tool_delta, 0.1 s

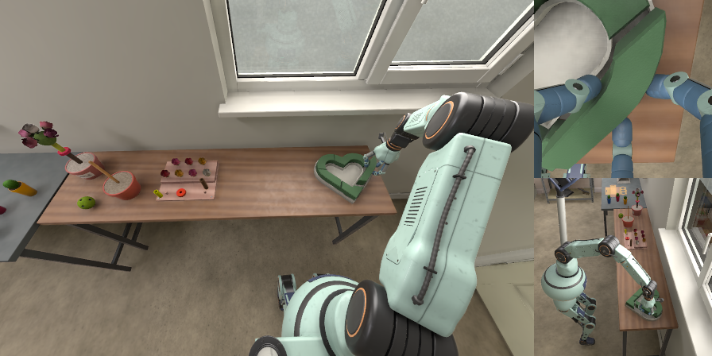R 497 677 487, -1 100 2, 86 2 -51, 39, tips 0 -28 146, 24 14 146, -23 12 146. Base. Camera 763, 0 85 53, 100 0 0

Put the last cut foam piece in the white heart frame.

R500500515500500500497t500502500i499498500m501500500 B500500500
